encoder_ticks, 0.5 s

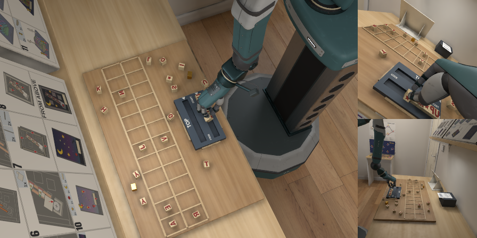R joints -13 54 135 -47 15, 446 110 73, 0 16 -99, 100 0 0, 0, tips 15 35 125, 16 55 126, 6 44 74. Torso joints 779. Base. Camera 753 526 1206, -17 -35 -92, -92 38 2
1906,2661,3582,1515,2224,0,15,35,125,16,55,126,6,44,74,779,0,0,2048

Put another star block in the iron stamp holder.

1908,2667,3569,1522,2222,17,15,24,125,15,70,126,6,44,74,779,0,0,2048
